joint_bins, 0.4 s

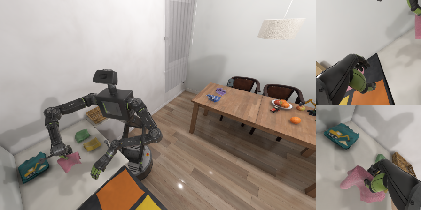R joints 99 24 -118 81 97 -104 171, 485 -223 932, 0 0 -100, -48 -88 0, 6, tips 16 40 122, 21 62 125, 4 61 125, -13 57 122, -28 58 109. L joints 71 47 -96 118 6 -51 81, 514 86 918, 38 -16 -91, -84 35 -42, 52, tips 15 -14 124, 21 -80 125, 4 -81 125, -13 -81 122, -27 -83 109. Torso joints 437. Base. Camera 789 621 1774, -78 -23 -58, -26 97 -4

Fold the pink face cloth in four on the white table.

133 144 127 151 121 132 122 0 128 128 128 128 128 128 128 128 128 128 128 128 128 128 128 128 128 128 128 128 128 128 139 128 128 128 128 128 128 128 128 128 128 128 128 128 128 128 128 128 128 128
